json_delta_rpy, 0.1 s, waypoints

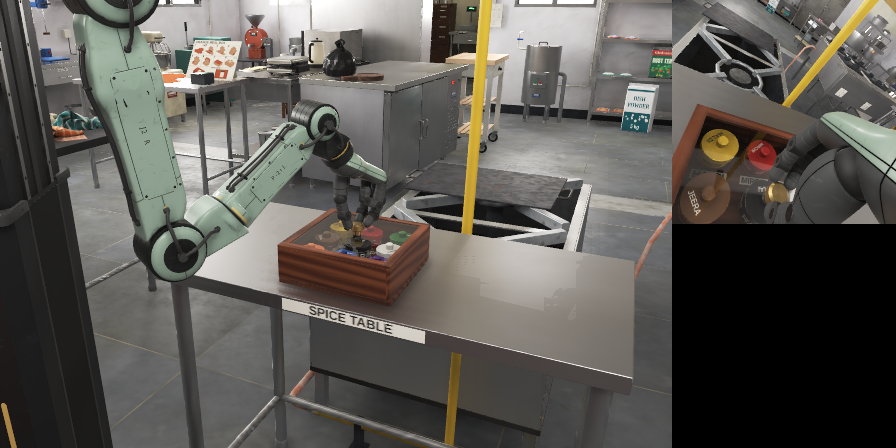R 457 265 120, -1 2 -100, 83 56 0, 23, tips 20 33 148, 33 74 151, 9 77 150, -13 52 68. Base. Camera 331 -898 558, 7 93 -36, 100 -7 0

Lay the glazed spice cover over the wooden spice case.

{"arm": {"position": {"x": 18.9, "y": 10.4, "z": 56.9}, "rotation": {"roll": -0.3, "pitch": 0.4, "yaw": 0.0}, "grip": 0.40, "thumb": {"thumb_x": -0.1, "thumb_y": -11.8, "thumb_z": 0.3}, "index": {"index_x": -2.1, "index_y": 15.0, "index_z": -1.4}, "middle": {"middle_x": 0.0, "middle_y": 12.7, "middle_z": -0.5}, "ring": {"ring_x": 0.0, "ring_y": -3.5, "ring_z": 8.6}}, "base": {"forward": -0.3, "left": 0.0, "turn_left": 0.0}}
